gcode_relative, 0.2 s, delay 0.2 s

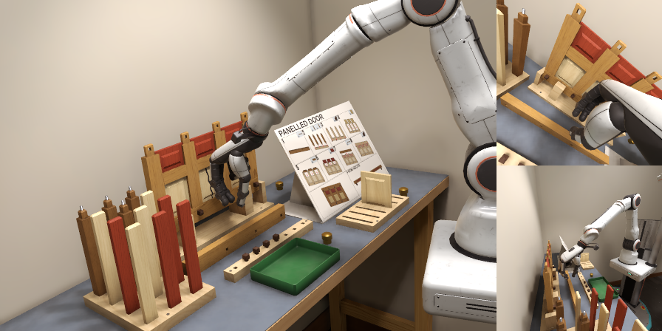R 681 -22 133, 0 1 -100, 96 -26 0, 23, tips 21 44 176, 33 89 178, 8 88 177, -14 58 83, -31 57 75. Base. Camera 99 1050 610, 42 -85 -30, -91 -41 -11

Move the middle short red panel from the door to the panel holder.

G91 G1 X5.0 Y-8.2 Z54.2 A-0.1 B-0.3 C-0.5 S23.3
M100 (ring) -1.2 0.2 3.1
M100 (little) 0.9 0.7 3.5
